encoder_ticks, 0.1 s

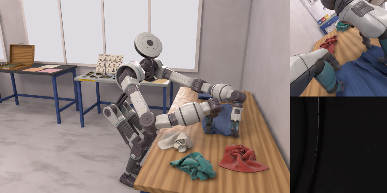R joints 87 36 -36 83 91 -100 -68, 766 -208 826, 0 0 -100, -25 97 0, 50, tips 21 23 153, 30 94 155, 6 93 155. L joints 109 3 -66 47 86 -67 -40, 928 -162 826, 0 0 -100, -25 97 0, 50, tips 21 -23 153, 30 -93 154, 6 -93 154. Torso joints 322. Base. Camera 1130 -1802 1587, -46 83 -31, 87 48 0
3034,2454,1634,2995,3088,907,1280,50,21,23,153,30,94,155,6,93,155,3290,2087,1302,2585,3027,1287,1591,50,21,-23,153,30,-93,154,6,-93,154,322,0,0,2048

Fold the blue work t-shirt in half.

3032,2453,1633,2994,3086,909,1277,50,22,23,153,30,94,155,6,93,155,3289,2085,1302,2581,3027,1289,1588,50,21,-23,153,30,-93,154,6,-94,154,321,0,0,2048
